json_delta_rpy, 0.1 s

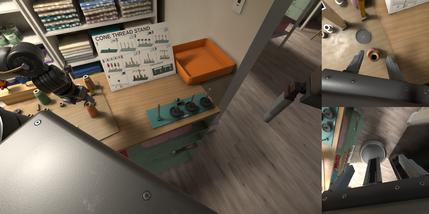R 363 -136 1269, 0 0 -100, 0 -100 0, 110. L 315 542 991, 32 12 -94, 36 -93 0, 54. Base. Head 29 54. Camera 114 36 1524, 51 29 -81, 49 -87 0

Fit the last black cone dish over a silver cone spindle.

{"left": {"position": {"x": 0.1, "y": 0.1, "z": -4.1}}}
